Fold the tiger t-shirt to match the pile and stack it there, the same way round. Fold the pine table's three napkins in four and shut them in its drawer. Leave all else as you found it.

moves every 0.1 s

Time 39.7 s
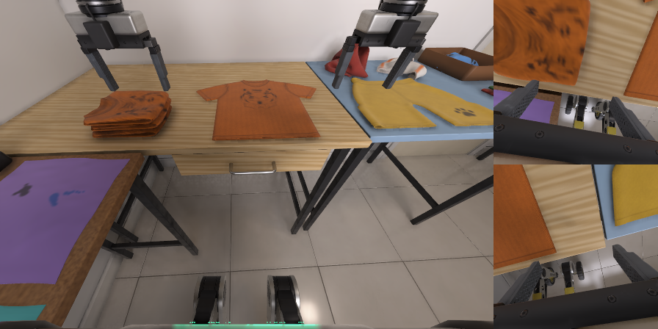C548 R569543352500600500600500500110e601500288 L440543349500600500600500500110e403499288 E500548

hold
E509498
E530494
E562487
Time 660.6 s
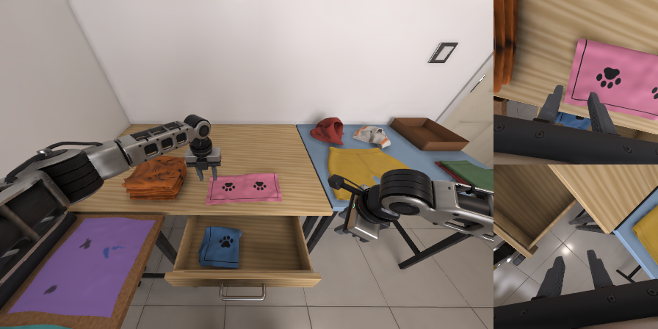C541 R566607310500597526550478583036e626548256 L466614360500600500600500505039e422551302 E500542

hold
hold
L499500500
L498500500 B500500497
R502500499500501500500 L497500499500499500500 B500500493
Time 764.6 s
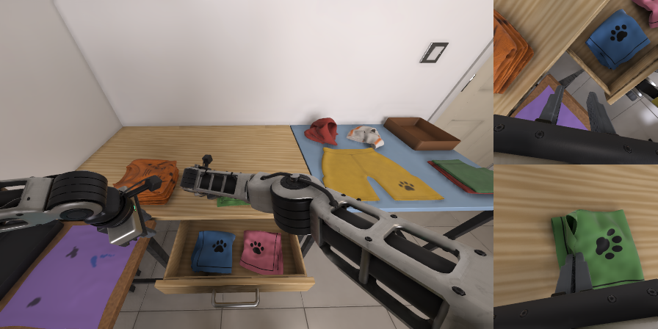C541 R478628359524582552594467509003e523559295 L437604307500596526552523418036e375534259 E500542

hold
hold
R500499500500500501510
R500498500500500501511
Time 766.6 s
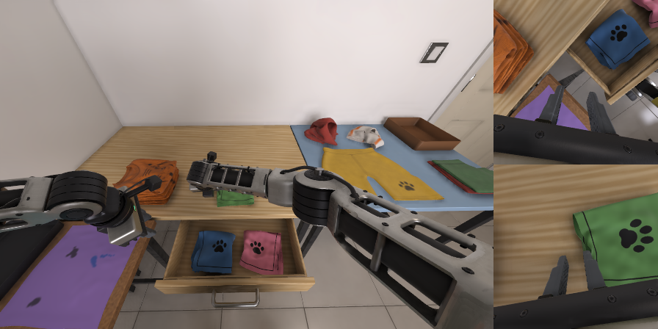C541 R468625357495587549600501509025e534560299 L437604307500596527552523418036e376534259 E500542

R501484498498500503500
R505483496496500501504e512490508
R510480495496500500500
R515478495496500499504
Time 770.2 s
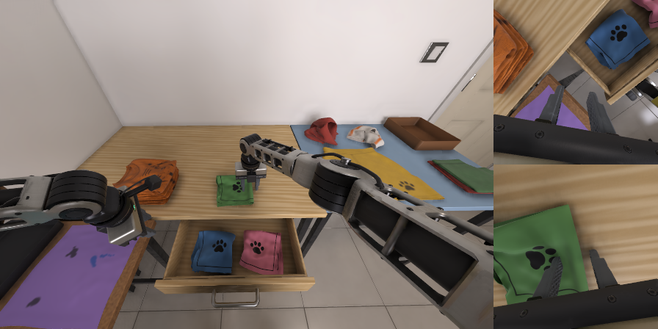C541 R505631361499600500600501509043e543558303 L437604307500596526552523418036e376533259 E500542

R500500500500500500497
hold
R500500500500500500495
R499500500
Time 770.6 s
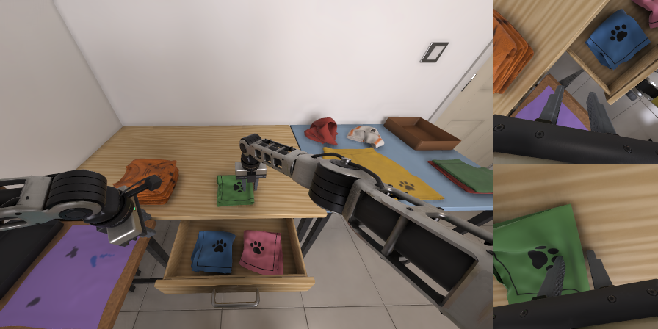C541 R505631361499600500600501509035e543558303 L437604307500596527552523418036e376533259 E500542

R499500500500500500496
R498500500
R498500500500500500494
R497500500
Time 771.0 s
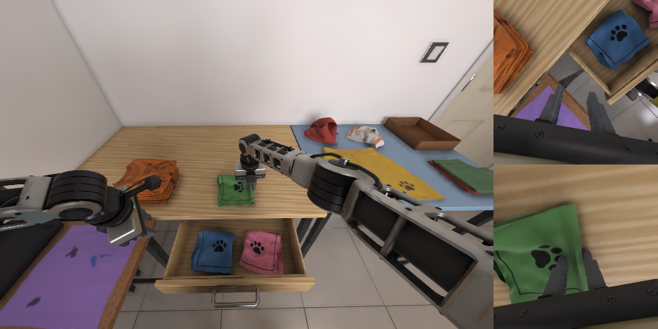C541 R504631361499600500600501509025e542557303 L437604307500596527552523418036e376533259 E500542

R498500500500500500496
R498500500
R498500500500500500496
R497500500
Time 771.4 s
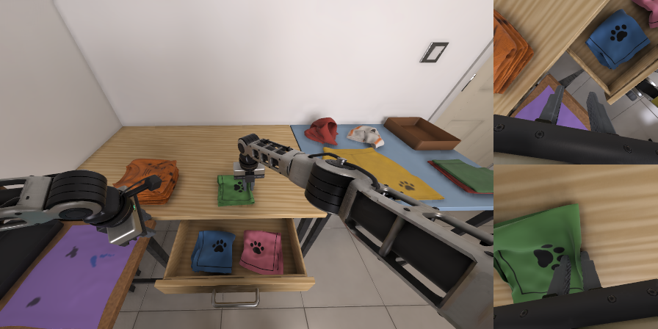C541 R503631361499600500600501509017e541557302 L437604307500596527552523418036e376533259 E500542

R496501500500500500495
R496500500
R496500499500500500494
R497501499500500499494
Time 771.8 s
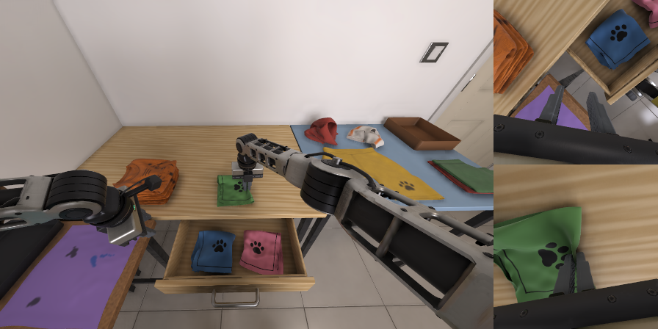C541 R502631361499600500600501508004e539557302 L437604307500596527552523418036e376533259 E500542

R496502499500500500495
R497500500500500500500
R500501500
hold
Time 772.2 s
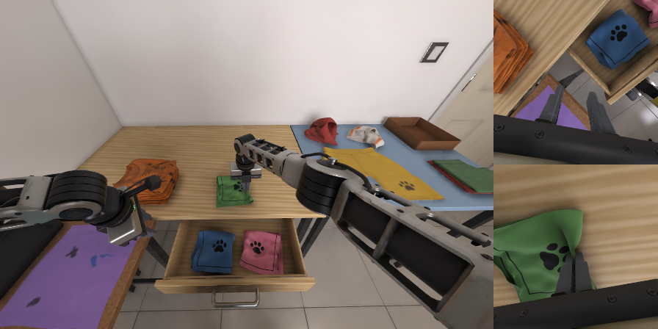C541 R500631361500600500600500509003e536556302 L437604307500596526552523418036e376533259 E500542

hold
hold
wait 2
R499496501500500501500 L493500499
R499492501500500503500 L487499498
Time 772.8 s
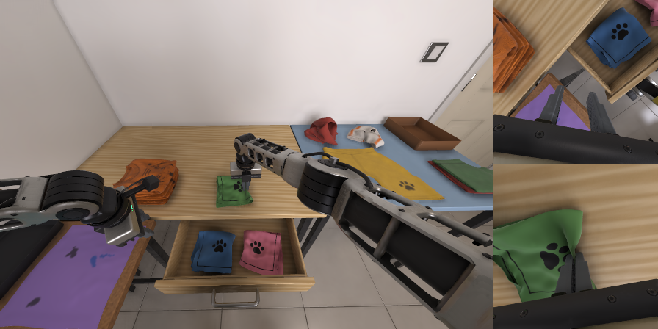C541 R500630361499600500600501509003e537556302 L435604307500596526552523418036e375533258 E500542

R498488501500500503500 L485499497
R498487500500500503500 L486499497
R497486500499500503500 L485499497
R497485500499500503500 L486499497
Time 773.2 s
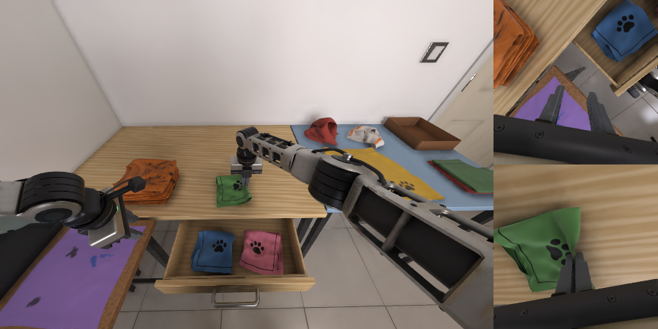C541 R499624361494600499599506509003e543555304 L428603306500596527552523418036e373533250 E500542

R494483499500500504500 L486499497
R492482499500501505500 L487499497
R490480499499501505500e507491503 L488499498
R488478498499501505500 L489500498
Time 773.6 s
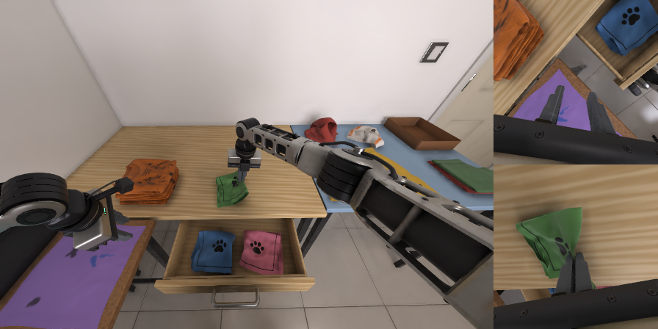C541 R495616361487599499599513507003e547553305 L423603305500596527552523418036e372533243 E500542

R487478498500501505500 L490500498
R486478497500501505500 L490499498
R486476496499501504500 L491499498
R487475495499501504500 L493500498
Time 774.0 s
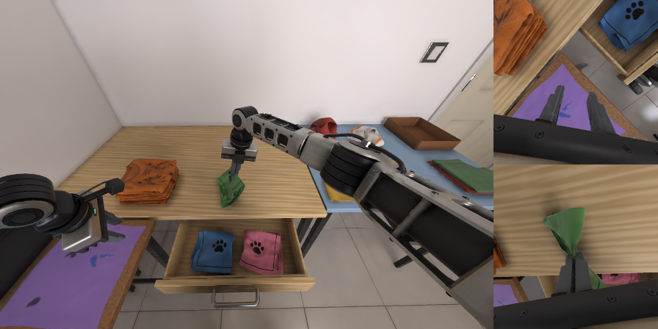C541 R489605359481598498598519506003e548550306 L419603304500596527552523418036e371533238 E500542

R487475493500501505500 L494500499
R488476492500502505500 L495500499
R487481490499502505500 L497500500
R486487489499501505500 L498500500
